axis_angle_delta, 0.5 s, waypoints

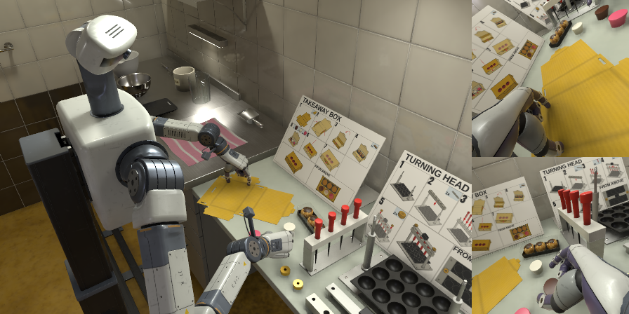R 418 -188 58, 40 68 -62, 86 -51 0, 34, tips 14 13 125, 15 80 125, 7 44 74, -10 40 66, -21 39 60. L 492 167 15, 1 0 -100, -68 73 -1, 45, tips 12 -6 125, 15 -88 125, 6 -44 71, -10 -41 63, -21 -40 57. Base. Camera -112 -909 953, 41 73 -55, 85 -52 -6

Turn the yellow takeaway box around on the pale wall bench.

right position: 0.0 0.0 0.0; gripper: 3.4; thumb: 0.0 -0.1 0.0; index: 0.0 0.0 0.0; middle: 0.0 0.0 -0.1; ring: 0.0 0.0 0.0; little: 0.0 0.0 0.0
left position: -3.8 -0.3 -0.5; rotation: 0.00 0.01 1.00 17.8; gripper: 4.8; thumb: 0.3 0.3 0.0; index: 0.0 -0.1 0.0; middle: 0.0 0.0 0.1; ring: 0.0 0.0 0.0; little: 0.0 0.1 0.1
base: 0.0 0.0 0.0
